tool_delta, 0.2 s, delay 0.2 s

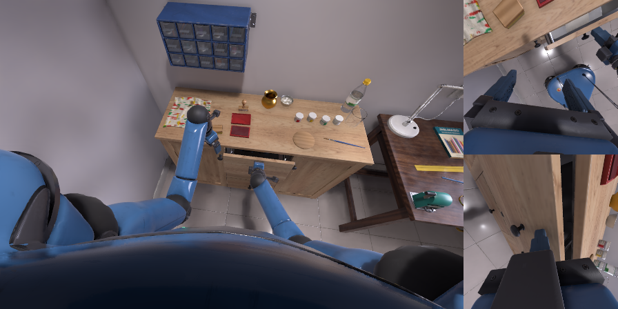R 141 902 436, 10 70 71, 11 -71 69, 0. L -99 700 446, 7 99 12, 73 4 -69, 94. Camera 1073, 0 87 49, 100 0 0

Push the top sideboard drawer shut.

R499533534499500500500 L500500500500500500500
